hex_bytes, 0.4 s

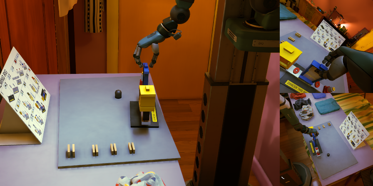R 47 638 1482, -4 100 -4, -100 -3 2, 25, tips 15 27 125, 24 67 125, 6 67 125. Base. Camera 885, 2 46 89, 100 -4 0

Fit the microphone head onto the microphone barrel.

8148056A1800800800BF5800800800800800800800800800800800800
